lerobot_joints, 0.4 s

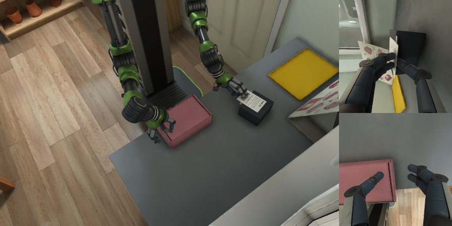R joints 19 13 100 44 -111 85, 549 -297 846, 17 0 -98, 0 -100 0, 52, tips 0 -35 145, 12 35 147, -12 34 147. L joints -25 -8 99 -25 -63 44, 576 131 797, 95 23 -23, -22 -5 -97, 0, tips 0 6 144, 12 -8 146, -12 -8 146. Torso joints 583. Base. Camera 1023 -474 1845, -47 22 -86, 55 83 -9
{"right_j1.pos": 18.8, "right_j2.pos": 13.1, "right_j3.pos": 99.8, "right_j4.pos": 44.2, "right_j5.pos": -111.4, "right_j6.pos": 85.0, "right_grip.pos": 41, "right_thumb_x.pos": 0.0, "right_thumb_y.pos": -34.8, "right_thumb_z.pos": 145.2, "right_index_x.pos": 11.5, "right_index_y.pos": 34.5, "right_index_z.pos": 146.5, "right_middle_x.pos": -11.5, "right_middle_y.pos": 34.1, "right_middle_z.pos": 146.6, "left_j1.pos": -24.7, "left_j2.pos": -8.0, "left_j3.pos": 98.9, "left_j4.pos": -24.9, "left_j5.pos": -62.6, "left_j6.pos": 44.0, "left_grip.pos": 0, "left_thumb_x.pos": 0.0, "left_thumb_y.pos": 6.2, "left_thumb_z.pos": 143.8, "left_index_x.pos": 11.5, "left_index_y.pos": -7.9, "left_index_z.pos": 146.1, "left_middle_x.pos": -11.5, "left_middle_y.pos": -8.0, "left_middle_z.pos": 145.9, "t1.pos": 583.5, "forward.pos": 0.0, "left.pos": 0.0, "turn_left.pos": 0.0}

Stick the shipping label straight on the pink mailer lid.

{"right_j1.pos": 18.8, "right_j2.pos": 13.1, "right_j3.pos": 99.8, "right_j4.pos": 44.2, "right_j5.pos": -111.4, "right_j6.pos": 85.0, "right_grip.pos": 41, "right_thumb_x.pos": 0.0, "right_thumb_y.pos": -34.6, "right_thumb_z.pos": 145.2, "right_index_x.pos": 11.5, "right_index_y.pos": 34.9, "right_index_z.pos": 146.7, "right_middle_x.pos": -11.5, "right_middle_y.pos": 34.4, "right_middle_z.pos": 146.7, "left_j1.pos": -25.0, "left_j2.pos": -8.2, "left_j3.pos": 107.9, "left_j4.pos": -23.4, "left_j5.pos": -70.8, "left_j6.pos": 40.3, "left_grip.pos": 0, "left_thumb_x.pos": 0.0, "left_thumb_y.pos": -0.1, "left_thumb_z.pos": 140.8, "left_index_x.pos": 11.5, "left_index_y.pos": -1.8, "left_index_z.pos": 143.7, "left_middle_x.pos": -11.5, "left_middle_y.pos": -2.1, "left_middle_z.pos": 143.4, "t1.pos": 583.5, "forward.pos": 0.0, "left.pos": -0.2, "turn_left.pos": 0.0}
